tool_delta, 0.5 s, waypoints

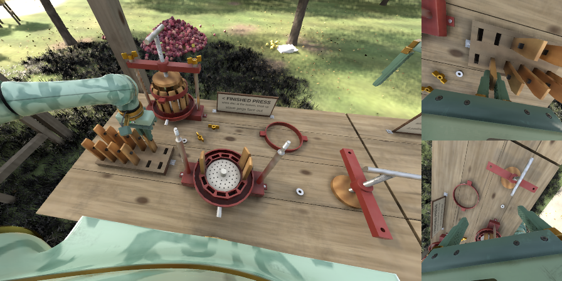R 441 198 271, 0 100 0, 43 0 -90, 110. L -247 444 343, 0 100 0, -99 0 15, 11. Base. Head 9 54. Camera 1370, 0 81 59, 100 0 0

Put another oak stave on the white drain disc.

R500500500 L501499478500500500489 B500500500 E499500
